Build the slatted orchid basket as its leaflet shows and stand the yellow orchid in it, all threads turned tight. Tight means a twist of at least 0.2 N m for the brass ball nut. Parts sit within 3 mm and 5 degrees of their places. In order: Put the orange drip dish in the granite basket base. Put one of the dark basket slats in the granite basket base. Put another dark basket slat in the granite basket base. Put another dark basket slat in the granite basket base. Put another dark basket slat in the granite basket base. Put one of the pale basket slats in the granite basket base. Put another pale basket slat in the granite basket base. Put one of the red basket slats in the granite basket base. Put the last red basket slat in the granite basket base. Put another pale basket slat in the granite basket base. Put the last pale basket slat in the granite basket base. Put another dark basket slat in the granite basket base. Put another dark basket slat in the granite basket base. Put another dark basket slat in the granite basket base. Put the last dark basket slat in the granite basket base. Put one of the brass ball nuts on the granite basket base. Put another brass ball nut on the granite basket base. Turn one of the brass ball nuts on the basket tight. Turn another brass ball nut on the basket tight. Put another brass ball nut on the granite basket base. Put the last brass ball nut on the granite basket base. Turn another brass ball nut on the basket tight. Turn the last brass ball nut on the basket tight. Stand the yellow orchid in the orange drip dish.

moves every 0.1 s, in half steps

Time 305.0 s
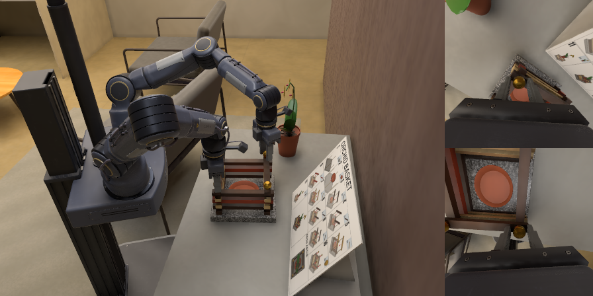C536 R484703468500600501509501400035e459602407 L526703504500600500543500410034e477628563

R498500501499402498500 L497500500500392500500
R498502501499402498500e507526479 L497502502500390500500
R497502502500402500500 L497500502500392500500
R497502502500398500500 L497500502500390500500e494484492
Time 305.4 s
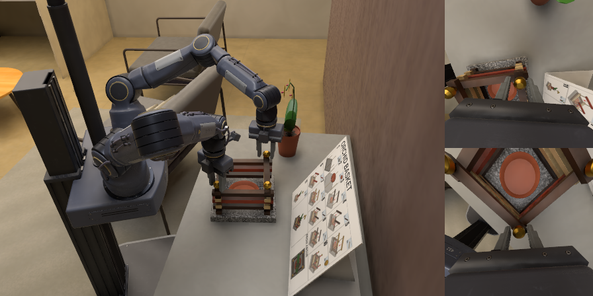C536 R484703467500600501579501439035e460607403 L526703504499600500598501479034e476625562

R498502501500402500465 L498500501499394498466
R498502501500412500500e508524484 L498502501500402500500
R498502501499430498500 L498500501500422500500
R497502500499458498500 L498500501500454500500
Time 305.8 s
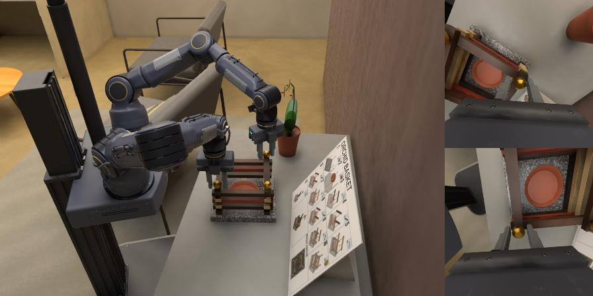C536 R484703467499600500600501493035e462612400 L526703504499600500591501541034e475622559

hold
L493502501500498500500
hold
hold
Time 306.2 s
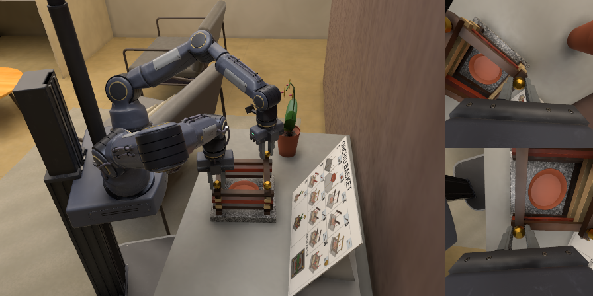C536 R484703467500600500600500505025e462613400 L526702505500600500584500554025e474621559

hold
R498500501502530499500e497494502 L493502501500534503500e504514505
R498500501500560500500 L492502499500568503500
R498500501500582500500 L492502499498592501500
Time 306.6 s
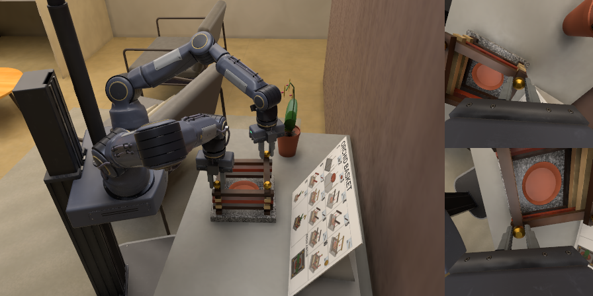C536 R484703467500600500597500477025e462611400 L526702505500600500597500526025e475623560

R498500501500594500500e492474516 L492502499498604501500e506518511
R498500501500600500500 L492502499498610501500
R498500501500600500500 L492502499500610500500e507520509
R497500502500602500500 L492502499501612502500
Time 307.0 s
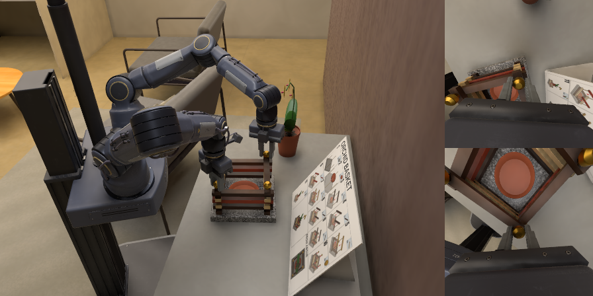C536 R484703467500600501557500418025e460605404 L526703505501600500587500450025e476626562

R497500502500600500500e492476519 L492502499500610503500
R497500502500600500500 L492502499500612503500
R497500502500600500500 L493502501498612501500e506518508
R497500502501600502500 L493502501498612501500
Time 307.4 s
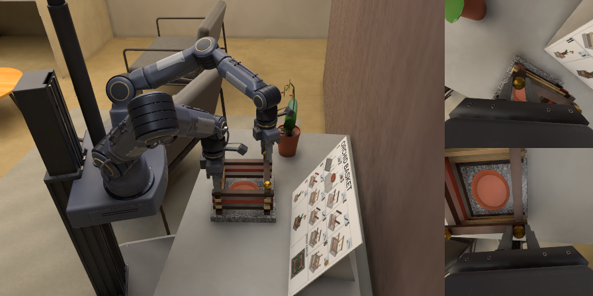C536 R484703467500600500487500401025e458600408 L526703504500600500525500403025e477629564

R497500502501602502500e492480519 L494502499498614501500e506522508
R497500502500600500500 L494502499500612503500
R497500502500598500500 L494502499498610501500
R497500502500602500500e492482519 L494502499498614501500e504516505
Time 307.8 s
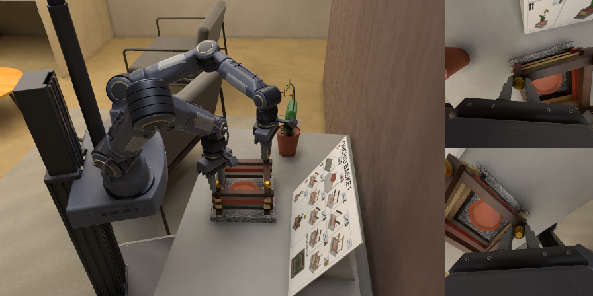C536 R484703467500600500423500436025e457595413 L526703505500600500448500415025e478633565

R497500502500598500510 L493502498498608501500
R497500502500586500509 L493502498500598500500e504518505
R497500502501566502500 L493502498498584501500
R498500501500508500500 L493502498498550501500
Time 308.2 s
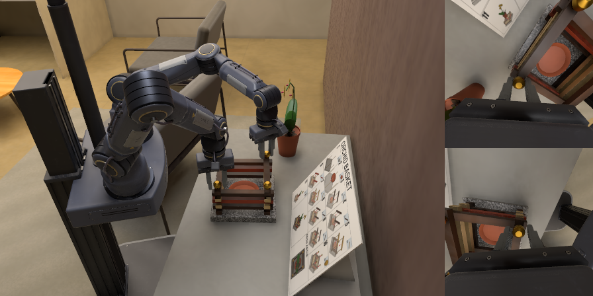C536 R484703468500600501401500485035e456592416 L526703505500600500408500461026e479636566

R498500501500446500500e503510488 L493502498498520501500
R497502500500406500500 L493502498500508500500
R497502500500388500500e509522475
R498502501499380498500
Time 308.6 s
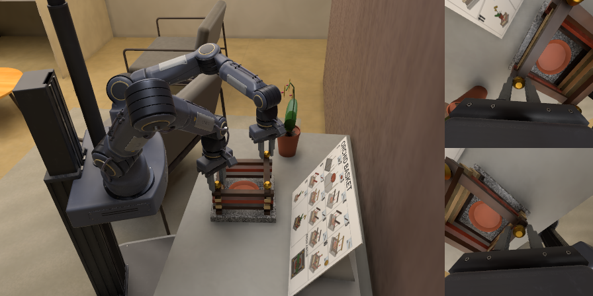C536 R484703468500600501435500424034e457595413 L526703505500600500407500464025e479636567

R498502501499378498500e509526475
R497502500500380500500
R497502500500380500500e507528474
R498502501500380500500
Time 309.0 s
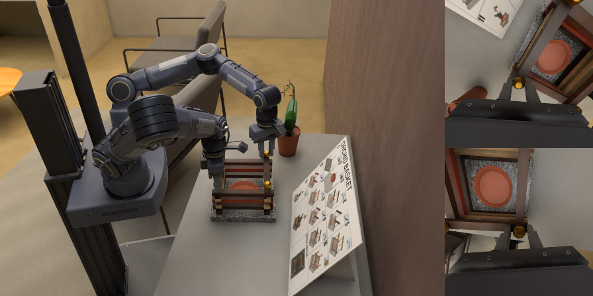C536 R484703467500600501519501402034e458601408 L526703505500600500406500465025e479636567

R498502501500382500500e511530476
R498502501499380498500
R497502500500382497466e507530477
R496502501500394500500
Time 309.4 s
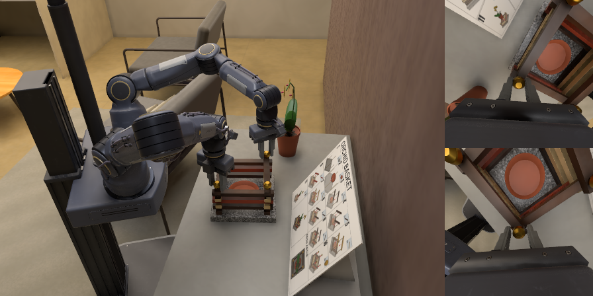C536 R484703467500600501587500451034e461607403 L526703505500600500406500465025e479636566

R497500500500418500500
R498500501500478500500e502506496
R498502501500536500500
R498502501500576500500e493480513
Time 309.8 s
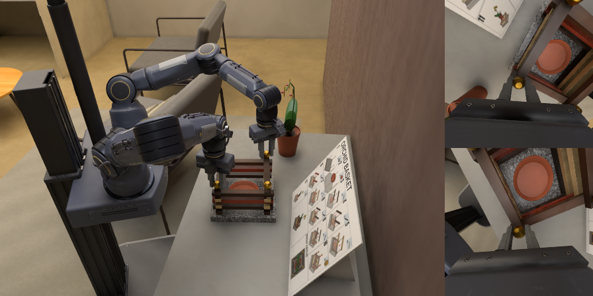C536 R484703467500600501589501454025e461609401 L526703505500600500406500465025e479636567

R498502501500592500500
R498502501500600500500e492474519
R497502502500600500500
R497502502500600500500e493476521
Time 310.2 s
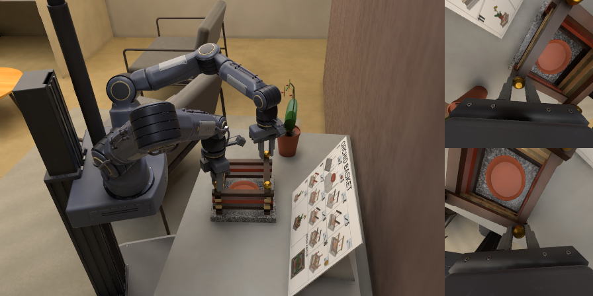C536 R484703467500600501545500411025e459604405 L526703505500600500406500465025e479636566

R497502502500600500500
R497502502500588500500
R497502502501572502500e494486512
R497502502501548502500
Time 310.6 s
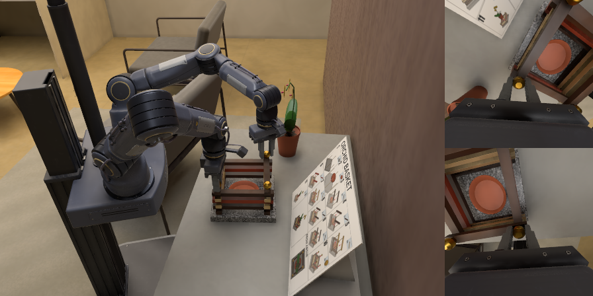C536 R484703467500600500479500402025e458599409 L526703505500600500406500465025e478636566

R497502502500526500500
hold
hold
hold
